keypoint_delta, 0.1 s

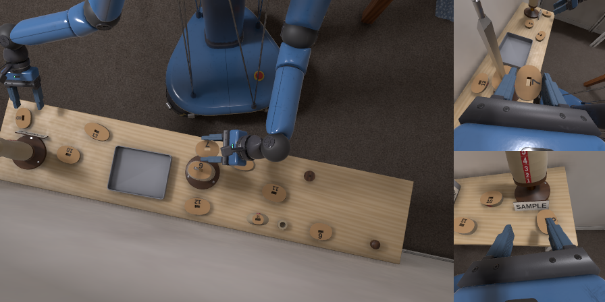R -639 1317 266, -4 64 -77, -100 0 5, 65. L -56 1178 108, -81 59 4, 4 -1 100, 49. Base. Camera 1389, 0 100 9, 100 0 0

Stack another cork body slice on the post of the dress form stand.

R501500499499499501499499501 L501500499499501483501500518 B492475510
